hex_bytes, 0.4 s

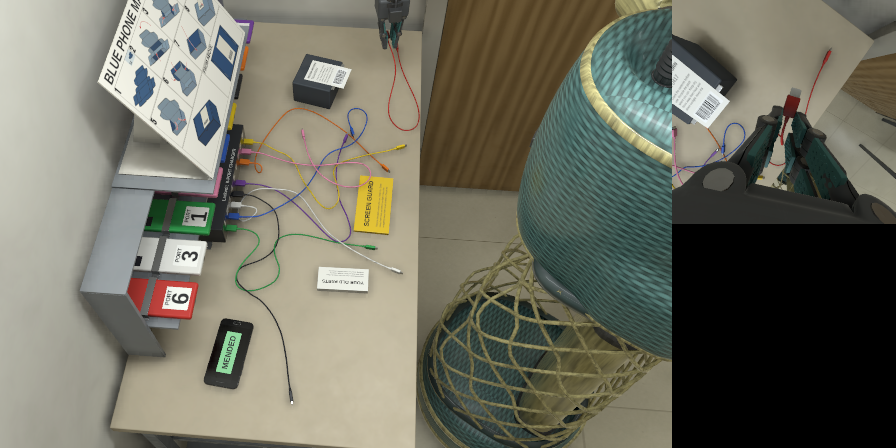R 142 1230 1348, 0 100 1, 99 0 15, 15. Base. Camera 1396, 0 85 52, 100 0 0

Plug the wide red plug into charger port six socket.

3296A273180A7EE489EDC800800800
